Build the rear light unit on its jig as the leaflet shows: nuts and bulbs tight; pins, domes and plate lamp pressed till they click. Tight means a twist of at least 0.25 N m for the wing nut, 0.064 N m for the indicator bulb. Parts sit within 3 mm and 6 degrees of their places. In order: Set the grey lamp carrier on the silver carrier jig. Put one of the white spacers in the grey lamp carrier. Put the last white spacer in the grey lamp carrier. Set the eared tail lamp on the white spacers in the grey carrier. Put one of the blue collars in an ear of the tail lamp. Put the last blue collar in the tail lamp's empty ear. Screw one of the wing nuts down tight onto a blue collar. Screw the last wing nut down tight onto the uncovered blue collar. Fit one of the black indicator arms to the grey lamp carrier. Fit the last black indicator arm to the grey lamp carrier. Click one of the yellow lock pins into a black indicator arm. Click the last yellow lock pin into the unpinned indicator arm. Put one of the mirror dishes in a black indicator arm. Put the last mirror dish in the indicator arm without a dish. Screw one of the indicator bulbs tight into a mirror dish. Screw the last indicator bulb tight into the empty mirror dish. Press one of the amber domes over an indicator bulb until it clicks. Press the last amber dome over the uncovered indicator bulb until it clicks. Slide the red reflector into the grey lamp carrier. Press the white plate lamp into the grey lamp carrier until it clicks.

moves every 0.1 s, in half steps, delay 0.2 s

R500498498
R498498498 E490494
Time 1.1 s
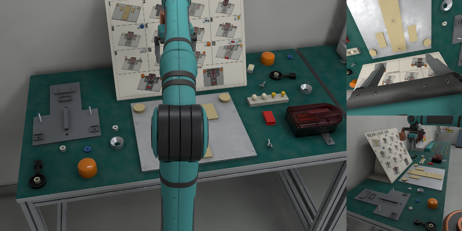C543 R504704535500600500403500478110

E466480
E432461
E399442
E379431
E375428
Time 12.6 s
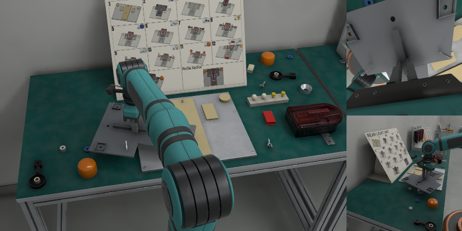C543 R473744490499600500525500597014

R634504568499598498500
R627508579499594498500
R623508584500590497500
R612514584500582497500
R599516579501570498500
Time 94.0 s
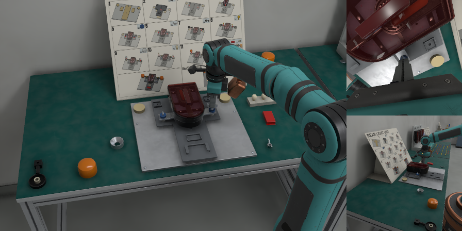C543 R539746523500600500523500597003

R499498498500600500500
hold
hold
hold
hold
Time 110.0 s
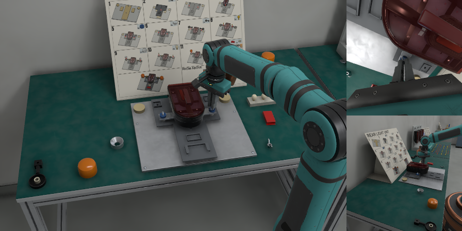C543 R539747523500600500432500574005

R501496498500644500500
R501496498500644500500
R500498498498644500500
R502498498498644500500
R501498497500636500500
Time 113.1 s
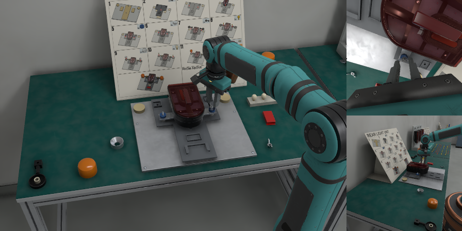C543 R539744523500600500424500565024

R501500497500370500500
R502510500500404500500
R502522500
R500522500
R500514498
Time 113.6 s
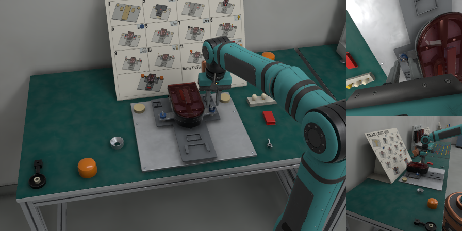C543 R539745523500600500401500488024

hold
R500500498500500500495
hold
R500498498500500500495
hold
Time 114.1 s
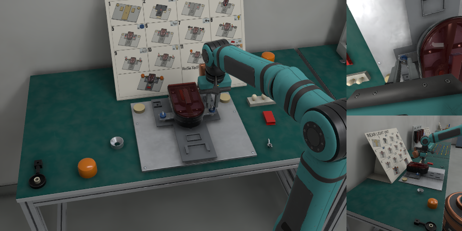C543 R539747523500600500402500482019

R502498498500500500496
hold
R502498498500500500497
hold
R500498498500500500497
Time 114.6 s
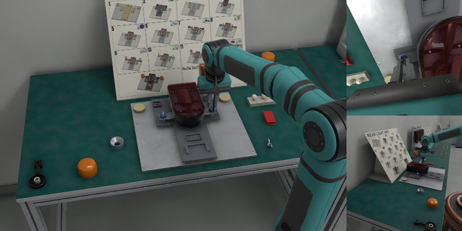C543 R539747523501600500402500482006

hold
hold
R500498498500500500505
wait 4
R500498498502532500500
R500498498502564500500
R500498498500590500500
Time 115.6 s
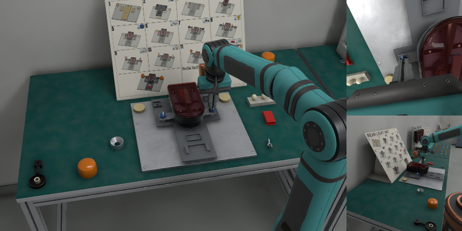C543 R539747523500600500402500482005

R502498498500600500500
R502498498500602500500
R502498498500600500500
R502498499500574500500
hold
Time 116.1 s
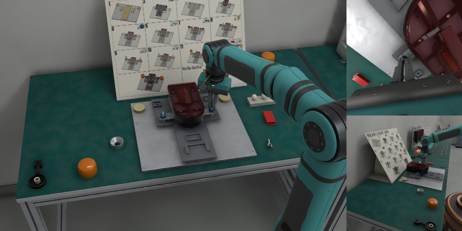C543 R539747523500600500408500540006

R502498499500520500505
hold
hold
hold
hold
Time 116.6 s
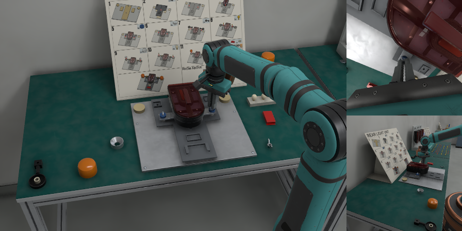C543 R539747523500600500421500561006

R502498499500504500505
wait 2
R502498499500548500500
R502498499500584500500
R502498499500584500505
hold
R501498498500526500505
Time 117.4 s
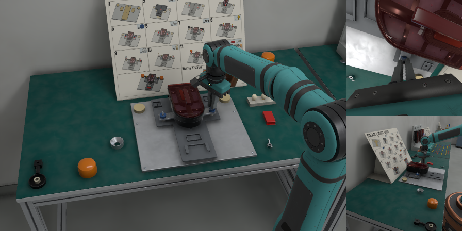C543 R539747523500600500438500578009

hold
R501498498500508500505
hold
hold
hold
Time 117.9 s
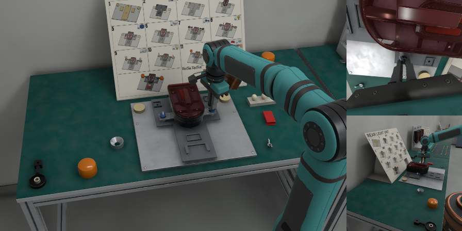C543 R539747523500600500450500587010

R501498498500504500514
hold
hold
hold
R502478496500500500500
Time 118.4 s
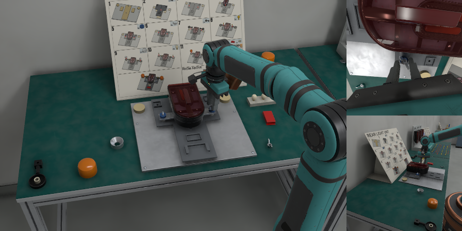C543 R539747523500600500452500588024

R506462494500496500500
R523452483500484500500
R542458469500470500504
R568476449500452500500
R591494432500436500500
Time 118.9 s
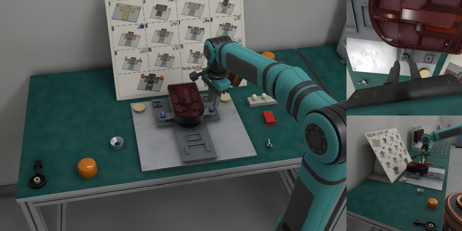C543 R540743522500600500448500586026

R605508421500426500500
R612514418500422500500
R614516417501420499500
R614518416502418499500
R613518416502418499500
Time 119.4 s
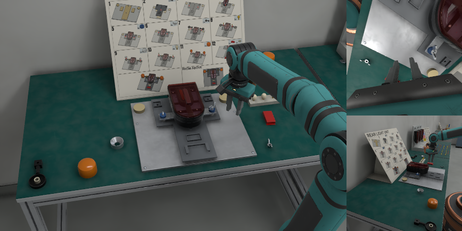C543 R561743507500600500414500550028

R612520416500420500500
R602524424499426498500
R591528433500436498500
R570530448500450498500
R548526464500466498500
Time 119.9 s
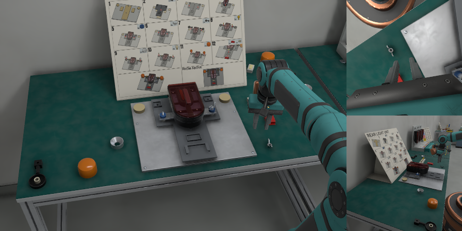C543 R580747493499600500400499504028

R528518478500480498500
hold
hold
hold
hold
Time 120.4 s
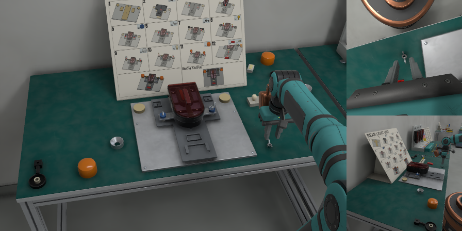C543 R588751487500600500401500485028

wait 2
R500510498500502500500
R500524498500504500500
R500536498500506500500
R500540498
R500536498
R500528498
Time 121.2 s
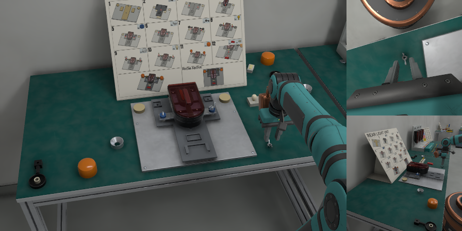C543 R588754487500600500401500486028

R500518498
hold
hold
R500498498500500500472
hold
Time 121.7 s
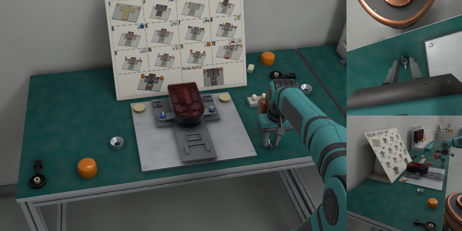C543 R588760487500600500401500487028

hold
hold
hold
hold
R498476500500496500500
R492450501500492500500
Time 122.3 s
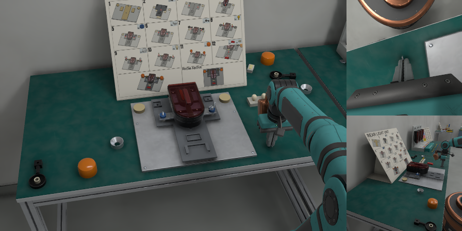C543 R588760487500600500401500487003

R477418505502474500500
R456398512500454500500
R430396518500426502500
R409406525500404502500
R394426528499388502500
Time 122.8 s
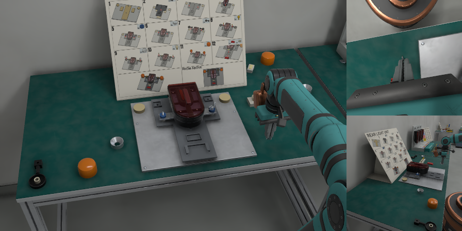C543 R584748488501600500404501472003

R387444532499382502500
R385460532499378502500
R384468533499376501500
R382474534500376503500
R382476531499376503500
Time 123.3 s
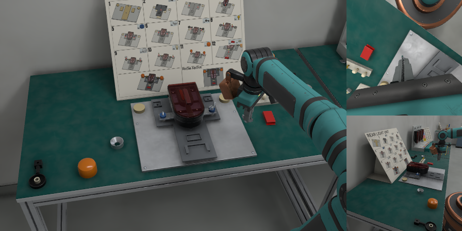C543 R563735494501600500450500414003

R382478533501376502500
R383480532500376502500
R382480532500376502500
R382480531500376502500
R382480532500374500500
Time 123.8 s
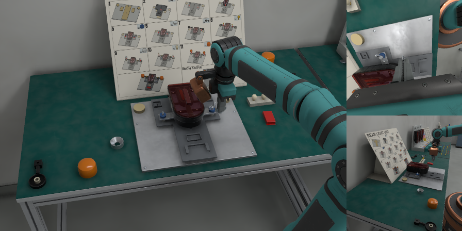C543 R541730501500600500531500405003

R382482531500374500500
R382488533500376500500
R383498531498376501500
R383512532498376501500
R386530531500380500500
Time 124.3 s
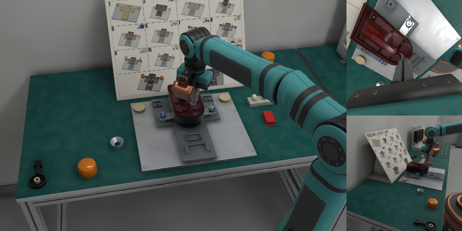C543 R517727508500600500592500461003

R399550527500392502500
R415564522500410502500
R440564516500434502500
R464552510500458500500
R481534503
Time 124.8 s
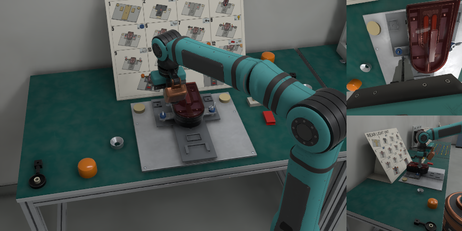C543 R497735514500600500594500534003

R493516501502490501500
hold
hold
hold
hold
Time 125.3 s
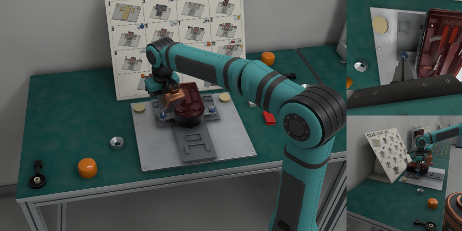C543 R493741515500600500588500547003

hold
R504504497
R504510497
R501516498
R501518498
R501520498
R503520499
R504514497
